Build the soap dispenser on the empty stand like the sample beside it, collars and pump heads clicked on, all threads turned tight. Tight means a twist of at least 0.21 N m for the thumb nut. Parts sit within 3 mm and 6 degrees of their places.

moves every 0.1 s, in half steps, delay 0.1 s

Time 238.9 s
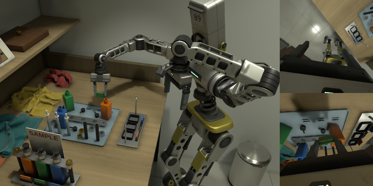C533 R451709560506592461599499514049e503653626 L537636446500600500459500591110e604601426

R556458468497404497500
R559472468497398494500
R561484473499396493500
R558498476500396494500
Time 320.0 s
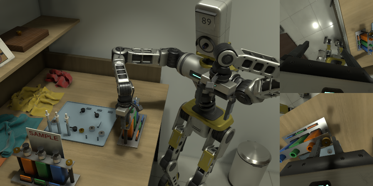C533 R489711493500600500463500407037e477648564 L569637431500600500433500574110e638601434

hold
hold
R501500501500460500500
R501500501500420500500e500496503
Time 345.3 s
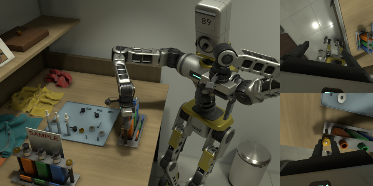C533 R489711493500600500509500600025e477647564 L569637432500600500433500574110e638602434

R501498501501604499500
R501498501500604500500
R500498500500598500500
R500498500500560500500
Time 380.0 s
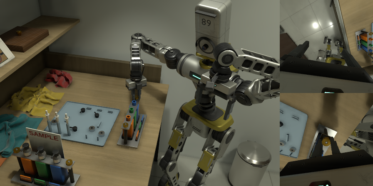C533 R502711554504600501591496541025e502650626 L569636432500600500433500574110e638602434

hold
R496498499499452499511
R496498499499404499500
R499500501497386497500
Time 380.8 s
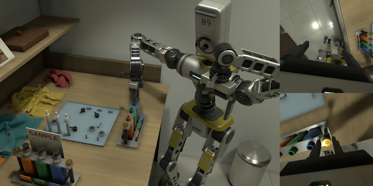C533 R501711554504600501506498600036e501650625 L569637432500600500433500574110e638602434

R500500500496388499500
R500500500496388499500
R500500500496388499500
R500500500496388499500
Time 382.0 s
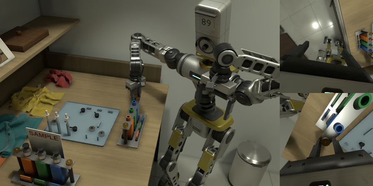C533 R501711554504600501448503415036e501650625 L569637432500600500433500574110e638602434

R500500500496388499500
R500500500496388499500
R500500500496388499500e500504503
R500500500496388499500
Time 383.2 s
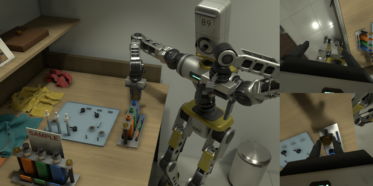C533 R501711554504600502594497467036e501650625 L569637432500600500433500574110e638602434

R500500500501544501500
R500500500503584500500
R499500501504602501500
R499500501504604501500
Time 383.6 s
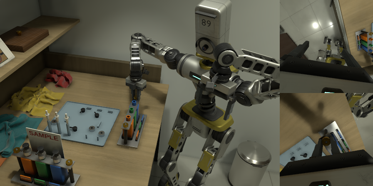C533 R501711554504600501565498424025e501650625 L569637432500600500433500574110e638602434

R499500501504604501500
R500500500507604501500
R500500500507604501500
R499500499507604501500
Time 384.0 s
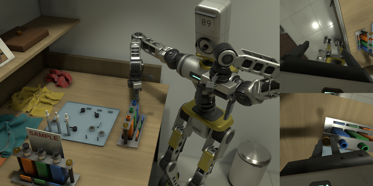C533 R501711554504600501502501400025e502649626 L569636432500600500433500574110e638602434

R499500499507604501500
R500500497504604501500
R500500497504604501500
R500500497506604500500
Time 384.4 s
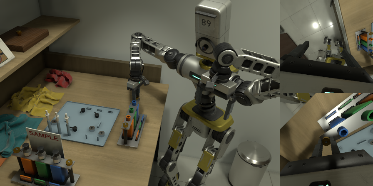C533 R501711555504600501424503435025e502649626 L569636432500600500433500574110e638602434

R499500496506604500500
R499500496504606501500
R497500494504606501500
R497500494504604501500
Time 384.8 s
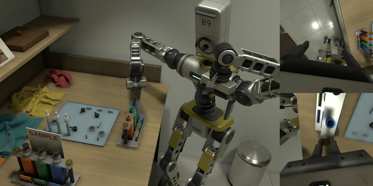C533 R502711555504600502400504509025e502649626 L569636432500600500433500574110e638602434

R496498496504604501500
R496498496504604501500
R496498496503604503500
R493498496504604504500
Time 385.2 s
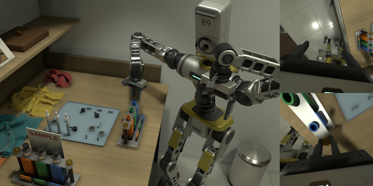C533 R502711555505600501436502577025e502649626 L569636432500600500433500574110e638602434

R493498496504604504500
R494498497504604504500
R494498497506606503500
R493498499507606504500
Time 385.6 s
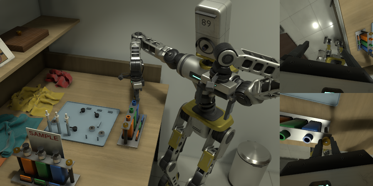C533 R502711554505600500510499600025e502648626 L569636432500600500433500574110e638602434

R493498499507604504500e493514496
R493498499507604504500
R494498500507604501500
R494498500507598501500
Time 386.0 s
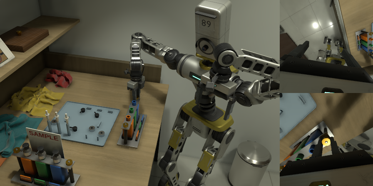C533 R502711554504600500577497563025e502650626 L569636432500600500433500574110e638603435

R494498500506560500500
R494498500503522500500
hold
hold
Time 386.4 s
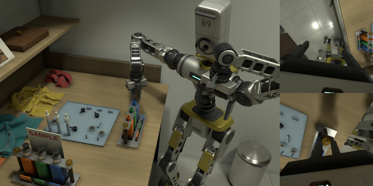C533 R502711554504600501592496540025e502650626 L569636432500600500433500574110e638603435

R500500500500500500500
hold
hold
hold
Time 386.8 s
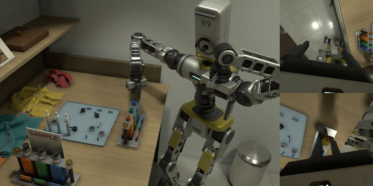C533 R502711554504600501592496539025e502650626 L569637432500600500433500574110e638603434

R496500501500450500511
R496498501499404499500
R497498500497388497500
R500500500496388499500
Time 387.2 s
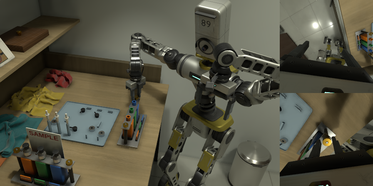C533 R501711554504600502556496583036e501650625 L569637432500600500433500574110e638603434

R500500500496388499500
R500500500496388499500
R500500500494388497500
R500500500494388497500
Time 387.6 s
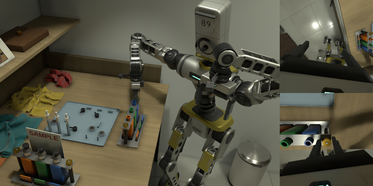C533 R501711554504600501465500594036e501650625 L569637432500600500433500574110e638603434

R500500500496388499500
R500500500496386499500
R500500500496386499500
R500500500496388499500
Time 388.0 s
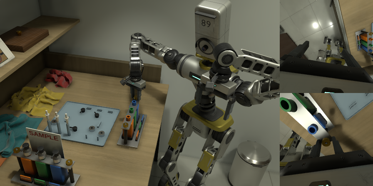C533 R501711554504600502411503545036e501650625 L569637432500600500433500574110e638603434

R500500500496388499500
R500500500494388497500
R500500500494388497500
R500500500496388499500
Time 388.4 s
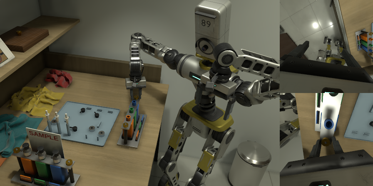C533 R501711554504600502412504453036e501649625 L569637432500600500433500574110e638603434

R500500500496388499500
R500500500496388499500
R500500500496388499500
R500500500496388499500
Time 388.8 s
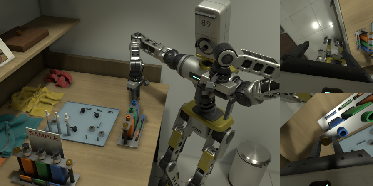C533 R501711554504600502477502403036e501649625 L569637432500600500433500574110e638603434

R500500500494388497500
R500500500494388497500
R500500500496388499500
R500500500496388499500e497508500
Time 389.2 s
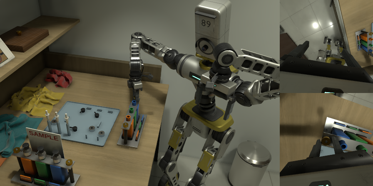C533 R501711554504600501549499413036e501649625 L569637432500600500433500574110e638603434

R500500500496388499500
R500500500496396499500
R501500501499434499500
hold
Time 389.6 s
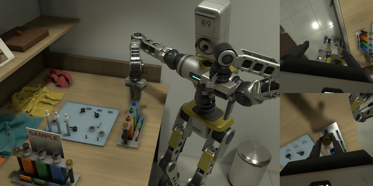C533 R501711554504600502594497465036e501650625 L569637432500600500433500574110e638603435

hold
hold
R500500500501544501481
R500500500503588503500
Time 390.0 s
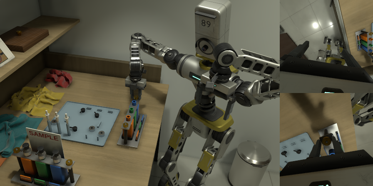C533 R501711554504600501584497446025e501650625 L569637432500600500433500574110e638603435

R497500500504604501500
R499500501504604501500
R499500501504604501500
R500500500506604503500
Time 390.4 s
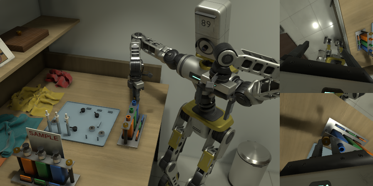C533 R501711554504600501531499405025e502649626 L569637432500600500433500574110e638603435

R499500499507604501500
R499500499506604500500
R499500499504604501500
R499500499507604501500
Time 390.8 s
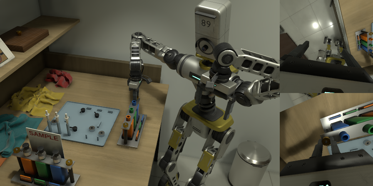C533 R501711555504600500446503416025e502649626 L569636432500600500433500574110e638603435

R499500499507604501500
R499500496506604500500
R499500496504604501500
R499500496504604501500
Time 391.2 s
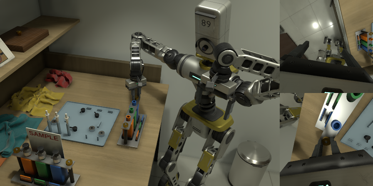C533 R502711555504600501402504479025e502649626 L569636432500600500433500574110e638603435

R497500497504604501500
R496500496504604501500
R496500496504604501500
R496500496504604501500
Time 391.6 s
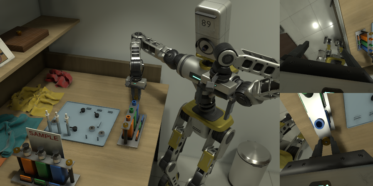C533 R502711555505600502411503546025e501649625 L569636432500600500433500574110e638603435

R496500496503604503500e497508500
R494500497504604504500
R494498497504604504500
R494498497506606503500
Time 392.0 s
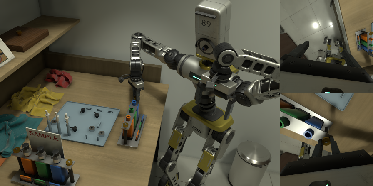C533 R502711554505600501480500598025e502649626 L569637432500600500433500574110e638603435

R494498497506606503500
R493498499507604504500
R493498499507604504500
R494498500507604504500
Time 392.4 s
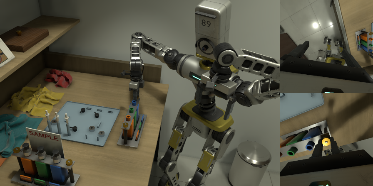C533 R502711554505600500547498588025e502649626 L569636432500600500433500574110e638603434

R494498500507604501500
R494498500507598501500
R494498500504562501500
hold
